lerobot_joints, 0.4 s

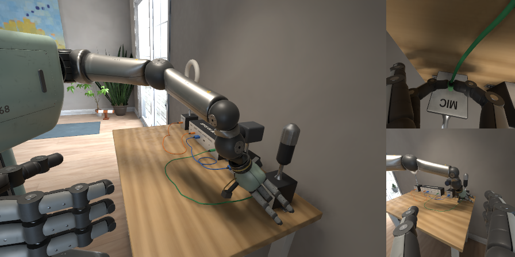R joints -15 37 47 140 -65 24 155, 420 -234 274, 56 82 -7, 83 -56 4, 126, tips 0 -75 145, 23 74 147, 0 74 147, -23 74 147. L joints 92 1 -112 51 -63 -19 83, 773 74 33, 53 20 -82, -49 87 -11, 5, tips 0 13 128, 23 -91 139, 0 -10 130, -23 -91 138. Torso joints 656. Base. Camera 581 -414 426, -6 93 -35, 99 9 6
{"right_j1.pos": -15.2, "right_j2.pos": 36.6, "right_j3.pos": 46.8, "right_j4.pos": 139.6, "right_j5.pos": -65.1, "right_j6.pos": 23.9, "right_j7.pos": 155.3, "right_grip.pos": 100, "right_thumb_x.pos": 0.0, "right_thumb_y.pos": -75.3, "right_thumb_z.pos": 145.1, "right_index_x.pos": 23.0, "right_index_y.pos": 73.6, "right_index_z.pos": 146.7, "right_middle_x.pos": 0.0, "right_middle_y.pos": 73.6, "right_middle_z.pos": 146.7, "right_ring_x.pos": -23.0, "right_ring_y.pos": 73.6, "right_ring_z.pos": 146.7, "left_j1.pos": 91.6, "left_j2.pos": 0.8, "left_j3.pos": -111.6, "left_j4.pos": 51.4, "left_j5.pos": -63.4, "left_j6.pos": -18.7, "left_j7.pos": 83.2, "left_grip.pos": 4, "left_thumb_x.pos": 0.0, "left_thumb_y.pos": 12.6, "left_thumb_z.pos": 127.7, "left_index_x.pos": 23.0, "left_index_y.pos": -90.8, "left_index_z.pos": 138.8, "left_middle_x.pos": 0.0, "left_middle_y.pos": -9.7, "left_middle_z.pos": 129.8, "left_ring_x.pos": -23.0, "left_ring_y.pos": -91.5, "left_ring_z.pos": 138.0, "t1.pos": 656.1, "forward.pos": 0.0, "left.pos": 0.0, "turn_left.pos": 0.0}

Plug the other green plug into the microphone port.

{"right_j1.pos": -15.0, "right_j2.pos": 36.7, "right_j3.pos": 46.4, "right_j4.pos": 139.4, "right_j5.pos": -65.1, "right_j6.pos": 23.7, "right_j7.pos": 155.3, "right_grip.pos": 100, "right_thumb_x.pos": 0.0, "right_thumb_y.pos": -75.3, "right_thumb_z.pos": 145.1, "right_index_x.pos": 23.0, "right_index_y.pos": 73.6, "right_index_z.pos": 146.8, "right_middle_x.pos": 0.0, "right_middle_y.pos": 73.6, "right_middle_z.pos": 146.8, "right_ring_x.pos": -23.0, "right_ring_y.pos": 73.6, "right_ring_z.pos": 146.8, "left_j1.pos": 91.2, "left_j2.pos": 0.1, "left_j3.pos": -111.9, "left_j4.pos": 48.1, "left_j5.pos": -62.4, "left_j6.pos": -17.6, "left_j7.pos": 81.1, "left_grip.pos": 0, "left_thumb_x.pos": 0.0, "left_thumb_y.pos": -8.1, "left_thumb_z.pos": 111.7, "left_index_x.pos": 23.0, "left_index_y.pos": -85.9, "left_index_z.pos": 141.9, "left_middle_x.pos": 0.0, "left_middle_y.pos": 22.7, "left_middle_z.pos": 100.2, "left_ring_x.pos": -23.0, "left_ring_y.pos": -80.2, "left_ring_z.pos": 144.4, "t1.pos": 656.2, "forward.pos": 0.0, "left.pos": 0.0, "turn_left.pos": 0.0}
